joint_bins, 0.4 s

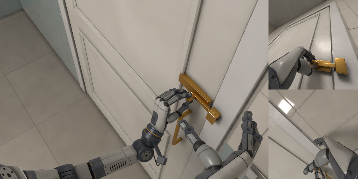R joints 97 41 -54 124 -135 76 -39, 467 -13 1609, 50 85 -15, 86 -50 4, 96, tips 15 -12 123, 21 106 124, 4 106 125, -13 107 122, -28 104 102. L joints 23 5 -16 66 41 47 0, 624 171 1297, 99 -12 12, 4 -51 -86, 7, tips 14 -35 123, 21 -60 126, 4 -56 124, -12 -54 122, -28 -55 109. Torso joints 846. Camera 200 -129 2095, 32 45 -84, 81 -58 0

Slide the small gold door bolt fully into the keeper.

128 128 128 128 128 128 128 255 128 128 128 128 128 128 128 128 128 128 128 128 128 128 128 130 119 126 123 125 131 122 0 128 131 129 128 127 129 128 128 128 128 128 128 128 128 128 128
